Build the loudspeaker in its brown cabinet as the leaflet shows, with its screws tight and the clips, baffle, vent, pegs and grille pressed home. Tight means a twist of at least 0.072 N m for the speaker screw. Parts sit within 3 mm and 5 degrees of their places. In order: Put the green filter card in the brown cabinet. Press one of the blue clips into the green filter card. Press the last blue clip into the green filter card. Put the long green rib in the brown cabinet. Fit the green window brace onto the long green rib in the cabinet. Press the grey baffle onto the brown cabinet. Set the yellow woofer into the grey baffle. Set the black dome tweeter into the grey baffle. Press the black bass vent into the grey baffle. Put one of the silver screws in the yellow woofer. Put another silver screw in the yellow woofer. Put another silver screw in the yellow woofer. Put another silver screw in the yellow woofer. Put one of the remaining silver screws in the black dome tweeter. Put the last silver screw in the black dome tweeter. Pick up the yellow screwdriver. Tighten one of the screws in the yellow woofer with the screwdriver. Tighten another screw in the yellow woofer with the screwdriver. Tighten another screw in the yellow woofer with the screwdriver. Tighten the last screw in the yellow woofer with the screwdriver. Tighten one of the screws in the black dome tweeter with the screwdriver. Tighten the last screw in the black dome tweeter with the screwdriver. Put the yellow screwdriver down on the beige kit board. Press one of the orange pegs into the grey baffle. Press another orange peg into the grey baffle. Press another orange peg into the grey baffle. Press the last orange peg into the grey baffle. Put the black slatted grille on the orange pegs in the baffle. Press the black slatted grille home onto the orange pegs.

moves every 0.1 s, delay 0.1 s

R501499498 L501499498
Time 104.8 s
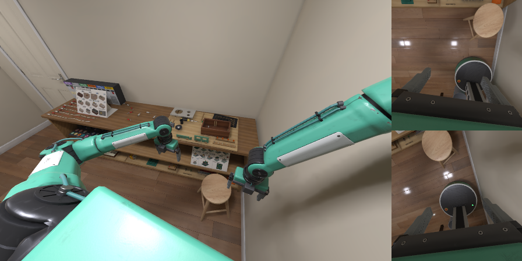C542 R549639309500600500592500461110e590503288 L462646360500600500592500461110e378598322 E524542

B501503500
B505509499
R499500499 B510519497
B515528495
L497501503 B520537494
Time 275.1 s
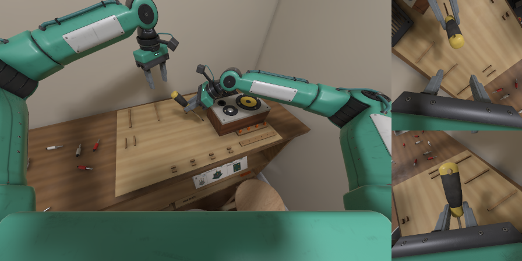C551 R489595363424565507507498600026e617563321 L461572372500600501444501417058e389536321 E500550

R524476496505510517500 L550473488500498500500e541478512
R524476496505510516500 L550473488500498500500e541471507
R525476496505510516500 L549472488500498500500e542470504
R526475496505510517500 L549473487500497500500e544475503
R526475497505510517500 L549474488
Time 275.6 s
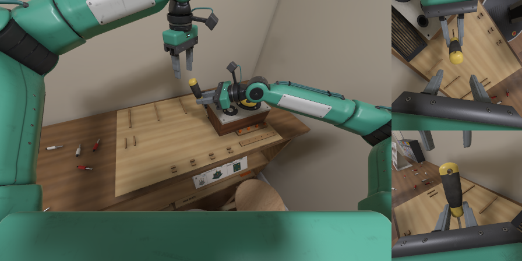C551 R503582362411536528528495596026e635567306 L490556366500600501448501415058e409522326 E500550

R525476497505510516500 L548473488500498499500
R524476496505510516500 L547473488500498499500
R520479495504508514500 L540477490
R515484496503506511500 L531483492500499500500e533489496
R508489498502504507500 L518489495
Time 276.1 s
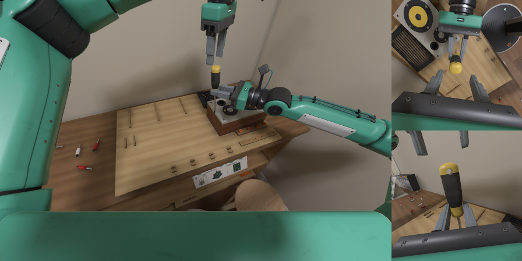C551 R516570361411507546546498589026e645573291 L515543361501600500451500413058e433513327 E500550

R503495499
hold
hold
hold
L500499498
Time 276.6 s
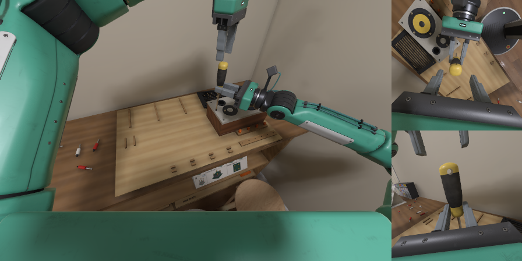C551 R519567361413501549549500587026e646579287 L520540361501600500452500412058e438511325 E500550

R498499498
R496499498 L498499498
hold
R497499498
hold
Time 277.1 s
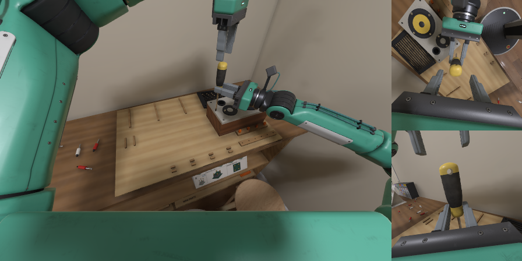C551 R519567360413501549549499587026e646580288 L520540360501600500452500412058e438511326 E500550

hold
L499506498500499500500
L498513499499499500500
L498522499498499500500
L499527499
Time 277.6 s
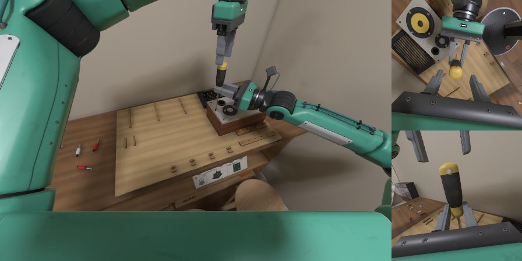C551 R519567360413501549549499587026e646580288 L520544360501600499453499412058e437512326 E500550

L499530499499500501500
L499529499e497513505
L499523499500500500500
L498516498
L498509499
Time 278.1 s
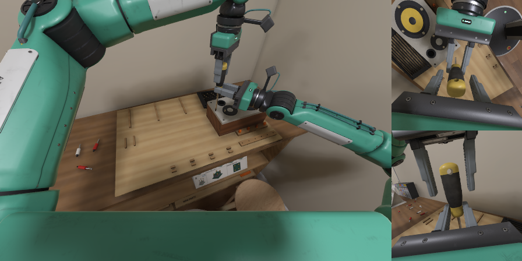C551 R519567360413501549549499587026e646580288 L520558360500600498453498412058e435519329 E500550

L499503499
hold
L499498498500500500460
L499498498500500500460
L499499499500500500460
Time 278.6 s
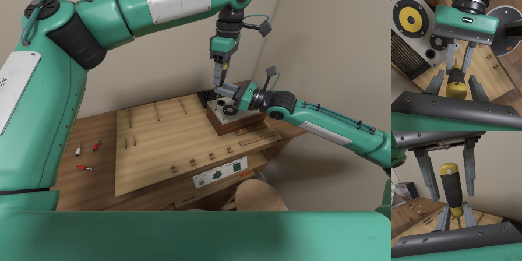C551 R519567360413501549549499587026e646580288 L520560360500600498453498412043e435521330 E500550

L499499499500500500466
hold
L499499498
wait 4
R498499499500500500522
hold
hold
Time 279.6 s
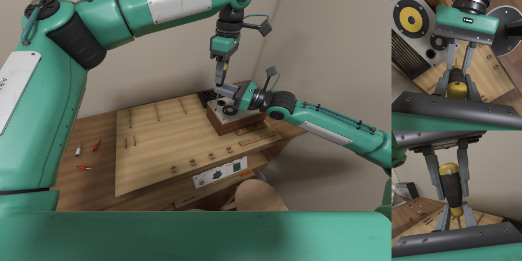C551 R519567360413500549549499587026e646580288 L520560360500600498453498412033e435520330 E500550

hold
R503499496
R510499492
R517499488
R520499486
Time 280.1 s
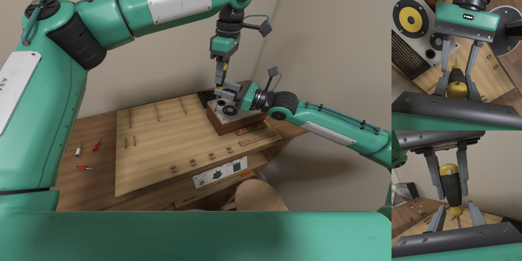C551 R521567359413500549549500587048e648577285 L520560360500600498453498412033e435521330 E500550

R521499486
R521499485501501499500 L500499499500499500500
R525498483e513464472 L506500501500496500500
R527499481 L514500502500493500500
R532499480e512481460 L524500503501489500500
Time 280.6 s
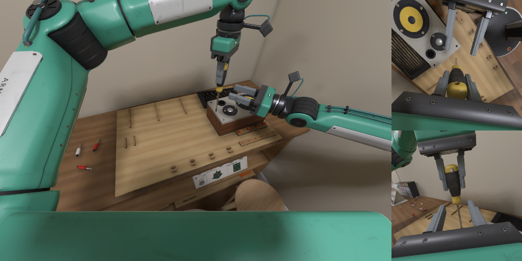C551 R533567352413500550550499587048e657558272 L521560361500600497455498411033e436521330 E500550

R534500478 L533501505501484499500
R536500477 L539501506501481499500
R536499477500499500500 L541502507501481500500e548500492
R536499477 L541502507502481500500
R537500477 L541501507502480500500
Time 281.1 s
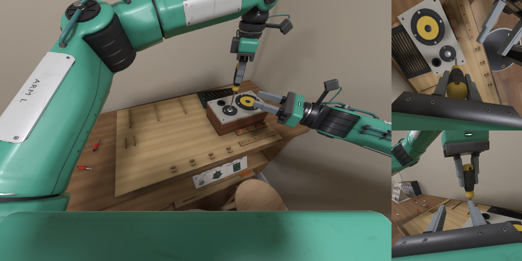C551 R552567342413500549549499587048e662555247 L538561365500600498481498402033e454521328 E500550

R531500480 L540501507502480500500
R523500485 L536501506501482500500
R512499491 L522501504501489499500
R504499496
hold
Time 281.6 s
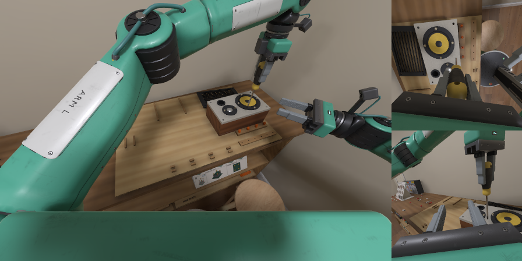C551 R565567334413500549549499587048e661563227 L556562369500600499511499401033e478524322 E500550

L497498499
hold
hold
R500498499
hold
